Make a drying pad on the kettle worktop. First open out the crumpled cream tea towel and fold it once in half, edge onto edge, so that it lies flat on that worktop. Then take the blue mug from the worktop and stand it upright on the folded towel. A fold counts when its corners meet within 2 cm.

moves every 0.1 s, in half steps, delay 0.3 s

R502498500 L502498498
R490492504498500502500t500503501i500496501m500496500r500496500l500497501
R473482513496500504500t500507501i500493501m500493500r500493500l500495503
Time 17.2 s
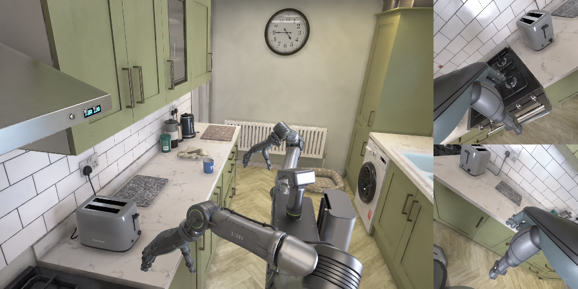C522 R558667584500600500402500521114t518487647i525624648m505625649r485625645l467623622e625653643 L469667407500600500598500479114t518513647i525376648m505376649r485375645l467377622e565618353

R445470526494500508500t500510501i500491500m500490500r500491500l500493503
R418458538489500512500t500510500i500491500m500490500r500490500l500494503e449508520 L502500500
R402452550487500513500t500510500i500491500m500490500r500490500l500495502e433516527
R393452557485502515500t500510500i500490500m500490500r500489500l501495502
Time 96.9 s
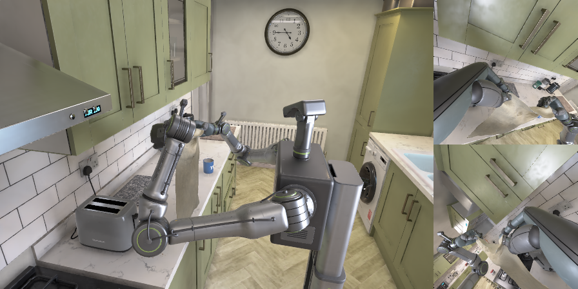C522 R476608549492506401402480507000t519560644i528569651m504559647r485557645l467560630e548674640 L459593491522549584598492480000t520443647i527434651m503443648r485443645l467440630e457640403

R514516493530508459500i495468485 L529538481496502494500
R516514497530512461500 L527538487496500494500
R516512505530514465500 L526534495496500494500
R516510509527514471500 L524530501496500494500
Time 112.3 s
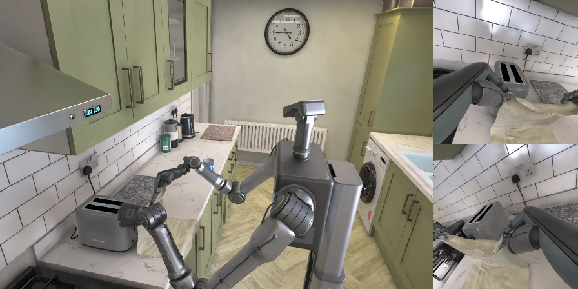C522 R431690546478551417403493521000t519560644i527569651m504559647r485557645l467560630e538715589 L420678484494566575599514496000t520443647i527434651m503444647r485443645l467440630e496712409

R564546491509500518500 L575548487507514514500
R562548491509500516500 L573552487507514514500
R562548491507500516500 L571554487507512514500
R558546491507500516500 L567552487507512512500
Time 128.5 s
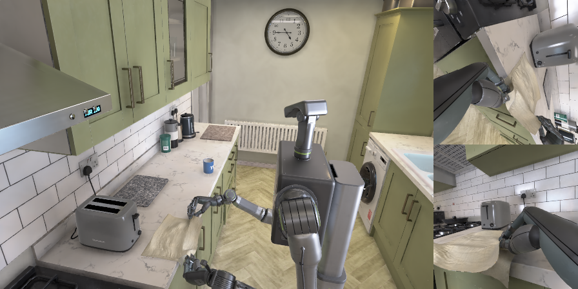C522 R470722540448553433420443517000t517551648i526561650m502559648r485557645l467559630e597738560 L476726477480504598572432517000t516442646i526437650m503444648r485443645l467440630e584736418

R484464501493498486500 L456426502504506452500
R476454503491498482500 L450424504504508452500
R466446505491498480500 L446424506504508452500
R458440506491498480500 L442424507504508454500
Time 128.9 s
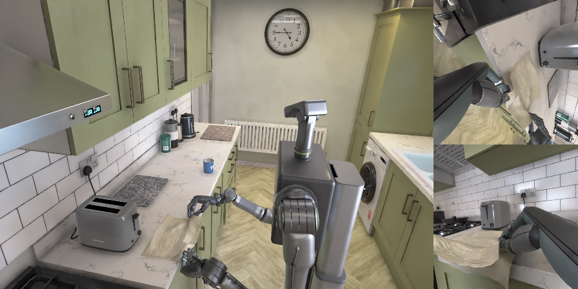C522 R469720540450553432418446518000t517551648i526561650m502559648r485557645l467559630e593737561 L472716476484506599551415513000t516442646i526437650m503444648r485443645l467440630e561737407

R452434508491498480500 L438422507504506460500
R446432510489498479500 L434420509503506470500
R437430513489498479500 L427418511501506478500
R431428513489498479500 L423420511499504482500
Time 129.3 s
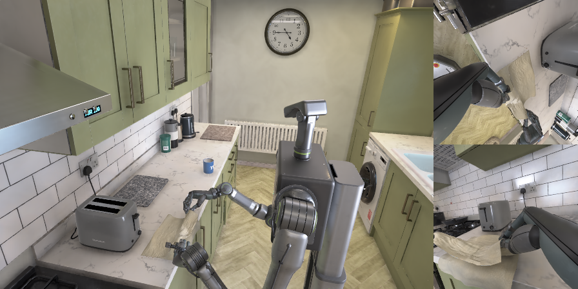C522 R465713541457555428413455519000t517552648i526561650m502559648r485557645l467559630e585736567 L464706477489507599530405510000t516442646i526437650m503444648r485443645l467440630e538732399

R427426515491498482500 L419420512499504484500
R423430515491498482500 L417426512499502488500
R421432515491500480500 L413430514500502492500
R421442515489500479500 L411438514500502494500
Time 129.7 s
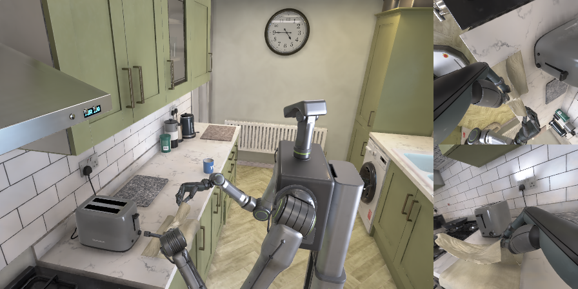C522 R455702542464555424408467520000t517552648i526561650m502559648r485557645l467559630e568732577 L452694479493508599515402509000t516442646i526437650m503444648r485443645l467440630e513721396

R423450515489500479500 L407444516
R425464515489500479500 L407460516
R429478515491500480500m504487493 L413480516
R437492511491500482500 L427500513
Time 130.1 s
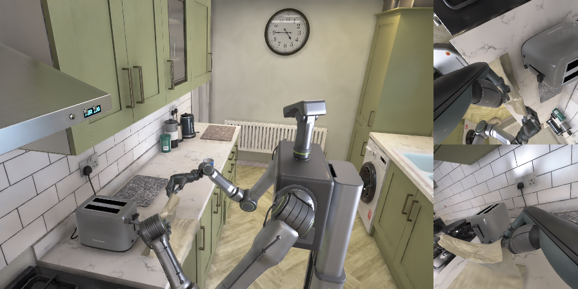C522 R442691544471554421404479520000t517552648i526561650m502559649r485557645l467559630e549723586 L438682481495509600509401509000t516442646i526437650m503444648r485443645l467440630e495709397

R452504508491500482500 L446516510
R468506505491502484500 L466518506
L484514503
hold
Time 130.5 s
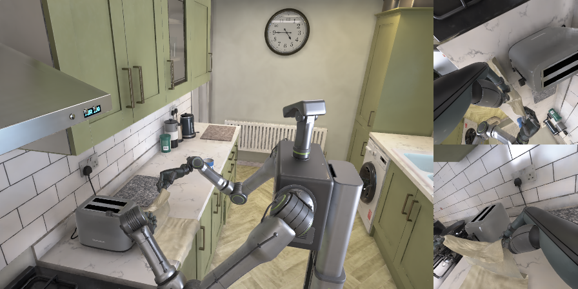C522 R430687547478552417402492521000t517553648i526562650m502559649r485557645l467559630e536714589 L423678484496509600508401509000t516442646i526437650m503444648r485443645l467440630e486700402

hold
R502498500 L502498500
L502498500500498500500
hold
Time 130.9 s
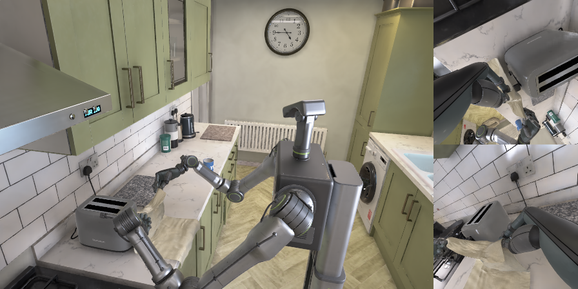C522 R426688547482550415402500521000t517553648i526562650m502559649r485557645l467559630e532711590 L418681485495509600508401509000t516442646i526437650m503444648r485443645l467440630e485700404

hold
hold
hold
hold
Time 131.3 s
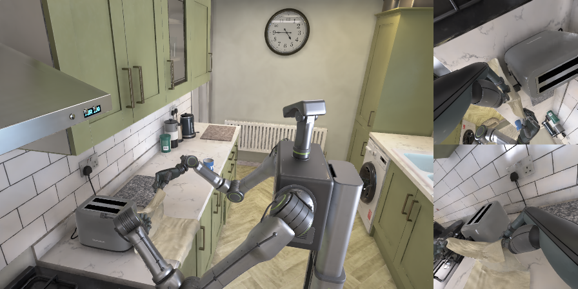C522 R426688547481550415402500521000t517553648i526562650m502559649r485557645l467559630e532711590 L418681485495509599508401509000t516442646i526437650m503444648r485443645l467440630e485700404

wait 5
R504500500 L504498500
R514504499502500504500 L512504499
R524508497504500508500 L526514495
R540516494505500512500 L542526492
R552522490507500516500 L556536490
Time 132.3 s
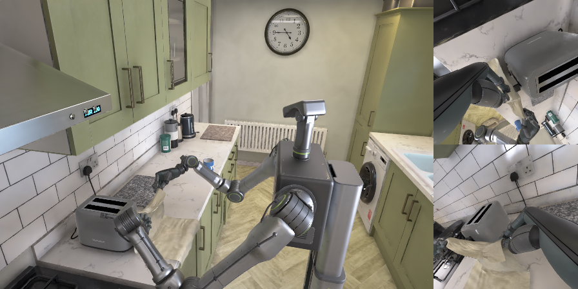C522 R426688547481550415402500521000t517553648i526562650m502559649r485557645l467559630e532711590 L418681485495509599508401509000t516442646i526437650m503444648r485443645l467440630e485700404

R561528489509500520500 L564542491
R563534489509500522500 L569546489
R562538491511500523500 L569548489500498500500
R562540491511500523500 L569548489
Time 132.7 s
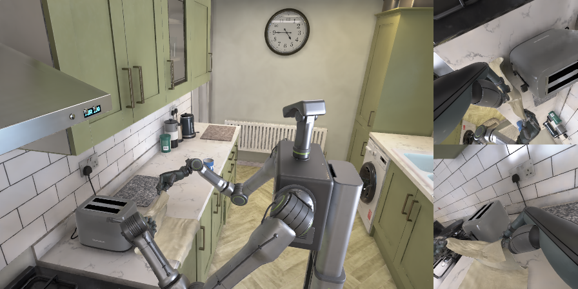C522 R432691546478551417403492521000t517552648i526562650m502559649r485557645l467559630e538716588 L425686483494509599508401509000t516442646i526437650m503444648r485443645l467440630e490705403

R562542491511500525500 L566548491500498500500
R561544489511502525500 L566548491498498500500
R558544491511502525500 L566550491498496500500
R558546491511502523500 L567550489
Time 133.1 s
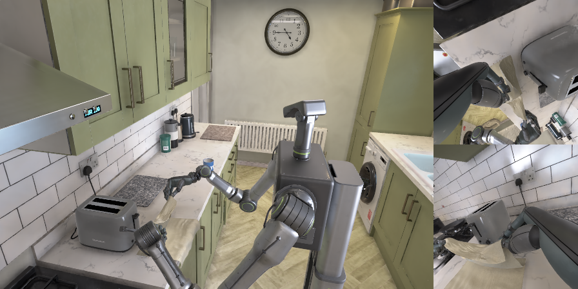C522 R441698545470553421405478521000t517553648i526561650m502559649r485557645l467559630e551724584 L436694482493509599509401509000t516442646i526437650m503444648r485443645l467440630e500713400

R558546491511502523500 L566552491498496498500
R556548490511502523500 L564552491498496498500
R554548490511504523500 L562554491496496498500
R552548492511504523500 L560554491496496500500
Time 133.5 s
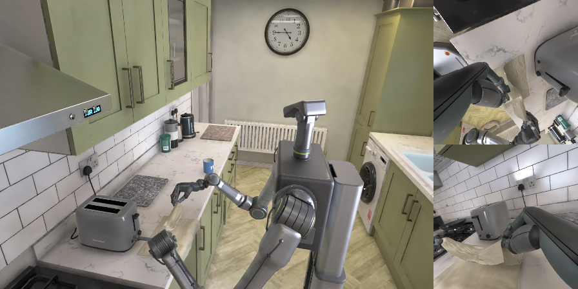C522 R451706543462554425409464520000t517553648i526561650m502559649r485557645l467559630e565731577 L446702480491509599508401510000t516442646i526437650m503444648r485443645l467440630e512721400

R548546492511504521500 L558552491494496500500
R544542492511502519500 L552548492
R536534494509502514500 L542538494496496500500
R528526497508502510500 L532528495
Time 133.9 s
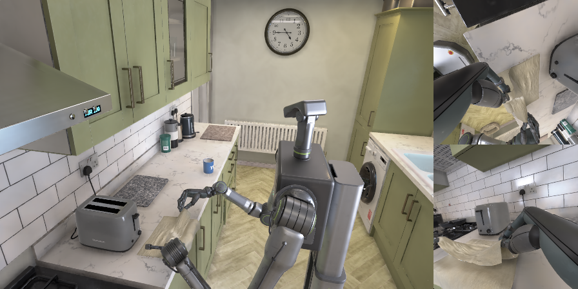C522 R459714542454553429415451519000t516553648i526561650m502559649r485557645l467559630e580736569 L456711478489511599507401512000t516442646i526437650m503444648r485443645l467440630e525728401

R518516499 L520516497498498500500
hold
R504502498500500502500 L504502500
hold
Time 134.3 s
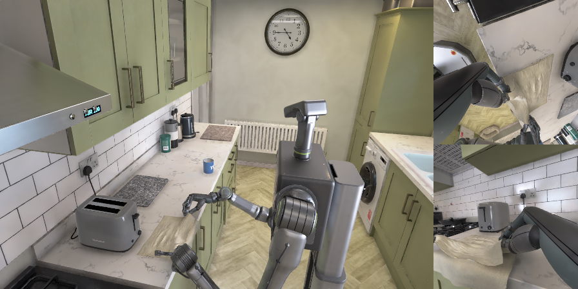C522 R464719541449553433419444517000t516553648i526561650m502559649r485557645l467559630e589737563 L463718477487513598507401514000t516442646i526437650m503444648r485443645l467440630e536732403

hold
hold
R506498500 L506502498
R510498498 L510506498
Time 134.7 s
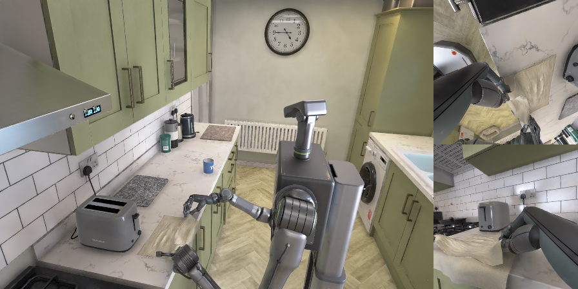C522 R465720541448553433420443517000t516553648i526561650m502559649r485557645l467559630e591737562 L463719477487514598507401515000t516442646i526437650m503444648r485443645l467440630e538733403

R518500499 L516512497
R522500497 L520516497
R524502497 L520520495
R520504497 L518520495
R516506499 L514516497
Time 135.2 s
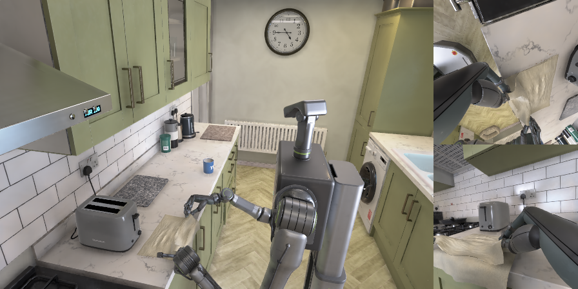C522 R467720541448553433420443517000t516553648i526561650m502559649r485557645l467559630e593737561 L465720477487514598507401515000t516442646i526437650m503444648r485443645l467440630e541733404

R512506499 L510514496
hold
R506500500 L504504498
hold
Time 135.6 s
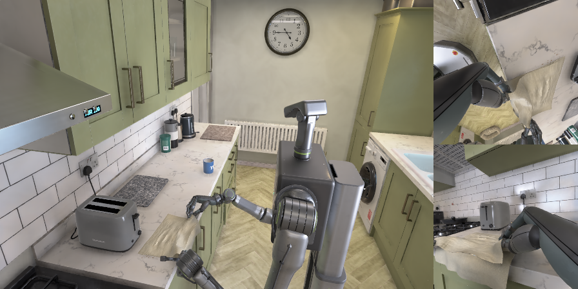C522 R469721541448553433420443517000t516553648i526561650m502559649r485557645l467559630e596738560 L467723476487514598507401515000t516442646i526437650m503444648r485443645l467440630e545734404

hold
L502498500
hold
Rm504487493
Rt507539478i496476488m504491494r500503500l500503501
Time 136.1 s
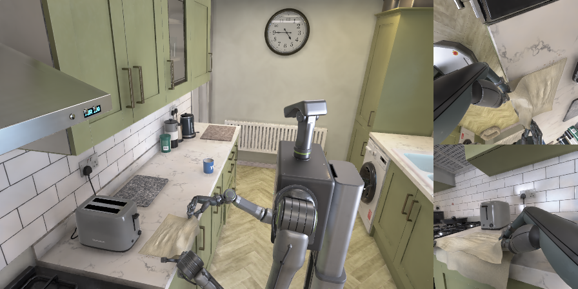C522 R470722541448553433420443517000t516553648i526561650m502559649r485557645l467559630e596738560 L468724476487514598507401515000t516442646i526437650m503444648r485443645l467440630e546734404

Rt504513492i498494496m503502498r500509501l499510501
Rt501487500i500510499m501514500r500518500l500516501
Rt501481501i499517501m500516501r501514500
Rt501479502i498513499m501513500r500510499l501507499
Rt500490501i499507499m501505500l501505499
Rt500498500i499500499
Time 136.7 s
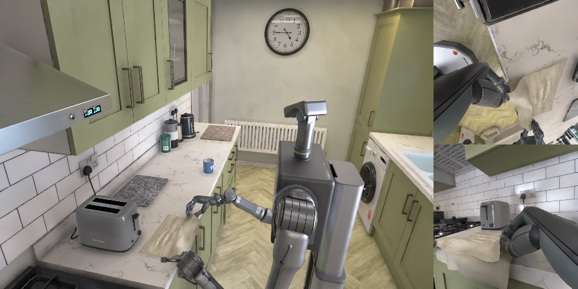C522 R470722541448553433420443517011t518543647i526571650m504572649r485573645l467574631e596738560 L468724476487514598507401515000t516442646i526437650m503444648r485443645l467440630e546734404

Ri500499500l500503500
Rt500501500
hold
hold
R508498506
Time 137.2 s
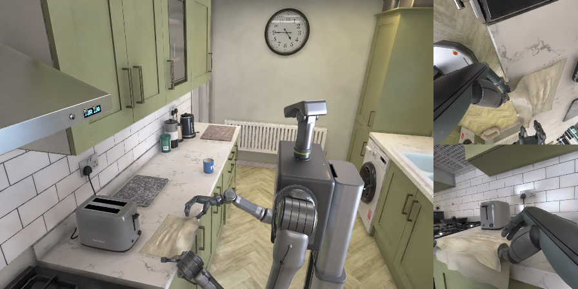C522 R470722541448553433420443517025t518534648i525577649m505577649r485577644l467580630e596738560 L468724476487514598507401515000t516442646i526437650m503444648r485443645l467440630e546734404

R513498517
R521494531
R526488543t500497500i500502500m500502500r500504500l500503500
R522476555t500494500i500506500m500506500r500507500l500506500
R512462557t500491500i500509500m500509500r500509500l500509500
R482444541t500490500i500510500m500510500r500510500l500510500
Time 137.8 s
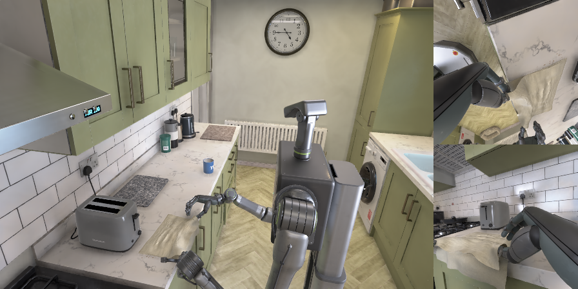C522 R471721543448553433420443517025t518534648i525577649m505577649r485577644l467580630e598737563 L467724476487514598507401515000t516442646i526437650m503444648r485443645l467440630e546734404

R457432520502500500500t500491500i500509500m500508500r500509500l500509500
R446438498510494500500
R449454484518488499500
R461472478528480497500
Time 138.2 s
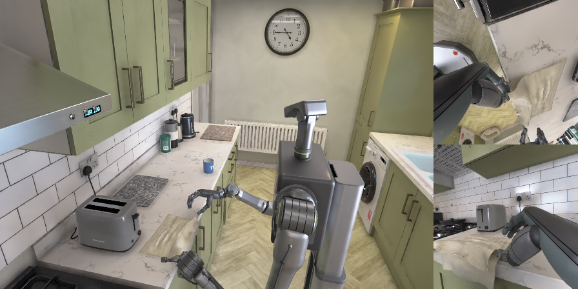C522 R473716551448553433420443517044t518525648i525586649m505587649r485587644l467589630e599735577 L468724476487514598507401515000t516442646i526437650m503444648r485443645l467440630e546734404

R469484477534476497500
R475494477536474498500
R477498475538474498500
R477502471538474498500
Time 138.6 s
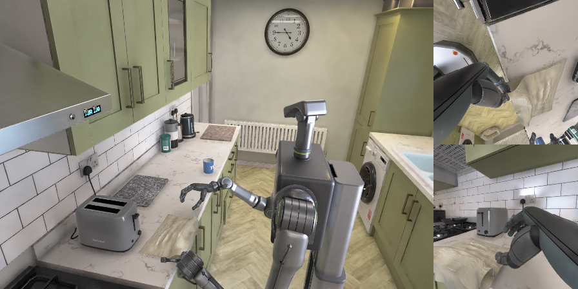C522 R464708550454560435418443505054t518520648i525592649m505591649r485593644l467595630e582732583 L467724476487514598507401515000t516442646i526437650m503444648r485443645l467440630e546734404

R477502469538472496500
R477504469540472496500
R477504469540472496500
R477504469538472496500
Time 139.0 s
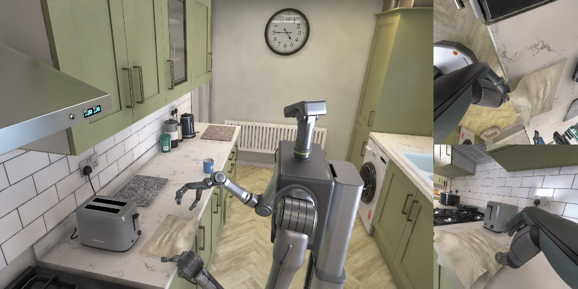C522 R461709547462572442418445484054t518520648i525592649m505591649r485593644l467595630e572731584 L468724476487514598507401515000t516442646i526437650m503444648r485443645l467440630e546734404

R477504469538472498500
R477506467538472498500
R479506467538474498500
R481506469536476496500
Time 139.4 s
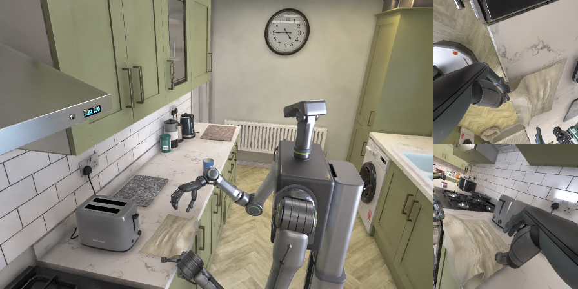C522 R457711542474586456422454457054t518520648i525592649m505591649r485593644l467595630e555727579 L467724476486514598507401515000t516442646i526437650m503444648r485443645l467440630e546734404

R483504471534478495500
R487502477528480497500
R489500481520484499500
R494500490512490501500
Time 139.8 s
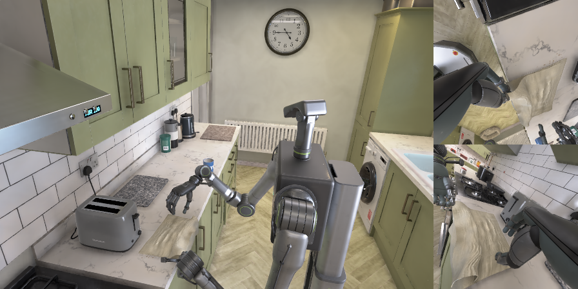C522 R453713537481594472429467437054t518520648i525592649m505591649r485593644l467595630e543723571 L467724476486514598507401515000t516442646i526437650m503444648r485443645l467440630e546734404

R498500496506496500500
hold
R502498500
hold
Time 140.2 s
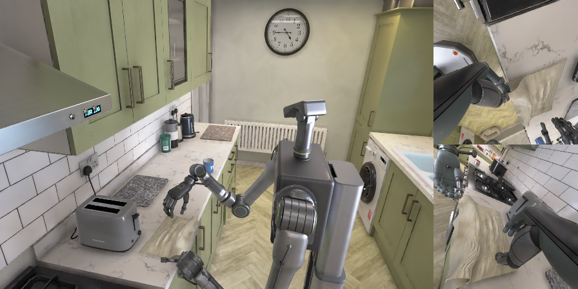C522 R451713535484597481435475429054t518520648i525592649m505591649r485593644l467595630e538722567 L467724476487514598507401515000t516442646i526437650m503444648r485443645l467440630e546734404

hold
R498500498498506496500t500502500r500498500l500498500
R494502494498512492500t501507500i500498500m500499500
R486506489497522486500t500501500i500499500r500499500l500499500
R481508485495528482500t500503500i500498500r500499500
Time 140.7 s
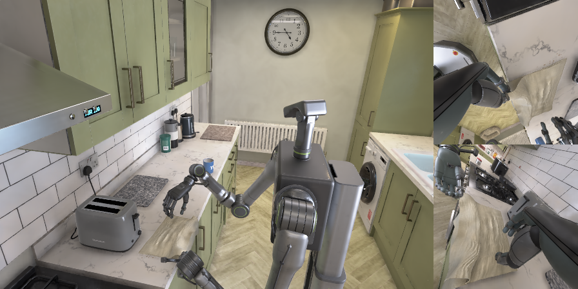C522 R451713535484597482435476428054t518520648i525592649m505591649r485593644l467595630e538721567 L468724476487514598507401515000t516442646i526437650m503444648r485443645l467440630e546734404

R479508483493532480500t500498500
R479510483493534478500
R479512483493536478500
R481514485493536478500t500499500
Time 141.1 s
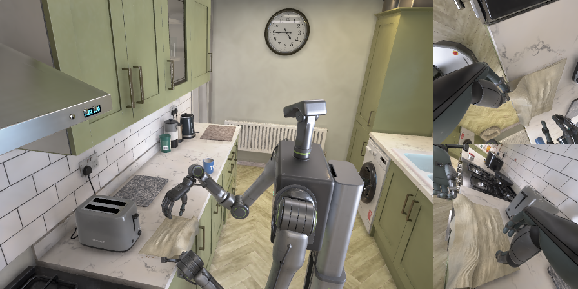C522 R449715533489598482427479435050t518523648i525591649m505590649r485591644l467593630e536721563 L468724476487514598507401515000t516442646i526437650m503444648r485443645l467440630e546734404

R483518483493536478500
R485524483491536478500
R489532483491534482500
R493538488491532484500
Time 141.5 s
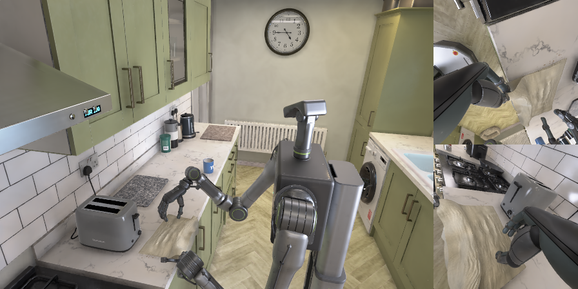C522 R446717530498598479413487452050t518522648i525590649m505590649r485590644l467593630e534720557 L467724476487514598507401515000t516442646i526437650m503444648r485443645l467440630e546734404

R498536490493526488500
R500528492492520490500
R502518496
R502508498
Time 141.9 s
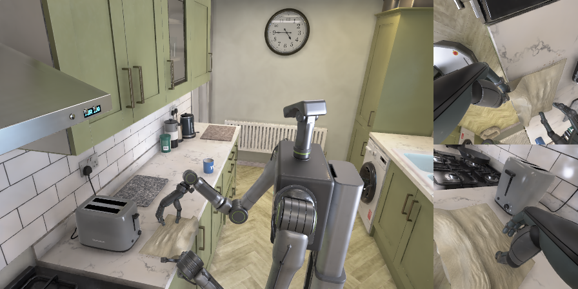C522 R444723527505596472404497473051t518522648i525590649m505590649r485590644l467593630e534721550 L467724476487514598507401515000t516442646i526437650m503444648r485443645l467440630e546734404

hold
hold
hold
hold
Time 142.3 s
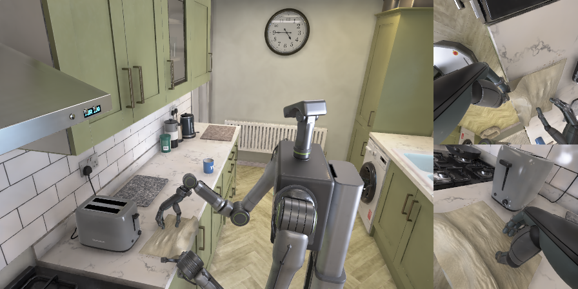C522 R444726526507595470402500479051t518522648i525590649m505590649r485590644l467593630e535721549 L467724476487514598507401515000t516442646i526437650m503444648r485443645l467440630e546734404

hold
R504500500t500497500i500503500m500502500r500503500l500503500
R506500500
R508498502t500496500i500503500m500503500r500504500l500503500
R510498502t500496500i500504500m500504500r500506501l500503500
R510500502i500503500
R510500502t500495500i500505500m500505500r500507500l500504500
